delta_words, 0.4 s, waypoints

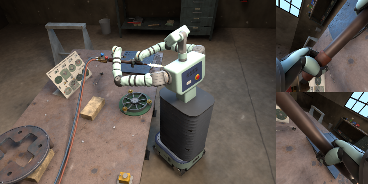R -132 1172 1674, -29 95 -6, -20 0 98, 0, tips 13 38 102, 19 40 104, 4 35 100. L -298 1086 1632, -29 96 -6, 20 0 -98, 5, tips 15 -31 102, 20 -52 104, 5 -44 101. Base. Camera 1361, -4 67 74, 100 7 0

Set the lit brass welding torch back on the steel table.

R right 12 down 18 near 17 tipaway 1 ccw 1 tipright 3t497517492i495484491m500495497 L right 8 down 26 near 15 tipaway 0 close 5t501477490i498513496m500503498 B500500500
